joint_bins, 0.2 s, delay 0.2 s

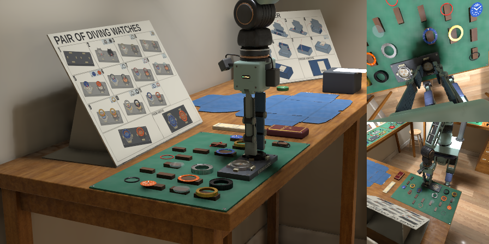R joints -16 34 -21 117 22 33 -16, 457 -15 47, -1 0 -100, -10 -100 0, 34. Torso joints 435. Base. Camera 89 1231 399, 39 -89 -23, -92 -39 -2

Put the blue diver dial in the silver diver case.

141 134 128 113 126 137 119 79 128 128 128 128
